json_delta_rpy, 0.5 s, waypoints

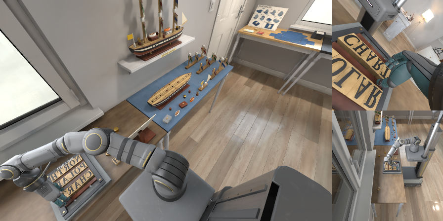R 371 340 43, 1 1 -100, -100 -1 -1, 42, tips 13 10 104, 18 64 105, 3 65 105. Base. Head -48 50. Camera -9 102 696, 43 -49 -76, -75 -67 0

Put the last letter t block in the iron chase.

{"arm": {"position": {"x": -10.2, "y": -5.9, "z": 19.8}, "rotation": {"roll": -0.7, "pitch": 0.8, "yaw": -0.5}, "grip": 0.59, "thumb": {"thumb_x": 0.3, "thumb_y": -1.4, "thumb_z": 0.2}, "index": {"index_x": 0.0, "index_y": 4.0, "index_z": 0.0}, "middle": {"middle_x": 0.0, "middle_y": 2.0, "middle_z": 0.0}}, "base": {"forward": -0.1, "left": 0.1, "turn_left": 0.0}, "head": {"pan": 0.1, "tilt": 0.0}}
